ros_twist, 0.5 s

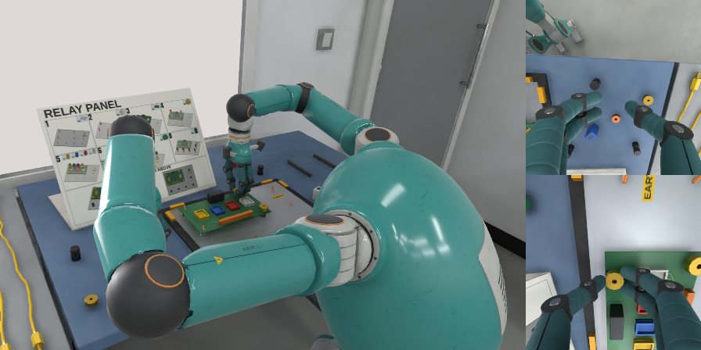R 432 -121 47, -1 0 -100, -89 46 1, 17, tips 0 -18 146, 12 17 147, -12 16 147. L 418 309 117, 1 0 -100, 51 86 0, 29, tips 0 24 145, 12 -23 146, -12 -22 146. Base. Camera -17 804 623, 33 -82 -46, -91 -41 8

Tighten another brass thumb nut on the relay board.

right_twist: {linear: {x: 0.000, y: 0.000, z: -0.003}, angular: {x: 0.00, y: 0.00, z: 0.01}}
right_gripper: {position: 0.000}
right_thumb: {thumb_x: 0.000, thumb_y: 0.053, thumb_z: -0.026}
right_index: {index_x: 0.000, index_y: -0.032, index_z: -0.018}
right_middle: {middle_x: 0.000, middle_y: -0.032, middle_z: -0.016}
left_twist: {linear: {x: 0.000, y: 0.000, z: 0.000}, angular: {x: 0.00, y: 0.00, z: 0.00}}
left_gripper: {position: 0.029}
left_thumb: {thumb_x: 0.000, thumb_y: 0.000, thumb_z: 0.000}
left_index: {index_x: 0.000, index_y: 0.000, index_z: 0.000}
left_middle: {middle_x: 0.000, middle_y: 0.000, middle_z: 0.000}
cmd_vel: {linear: {x: 0.000, y: 0.000}, angular: {z: 0.000}}
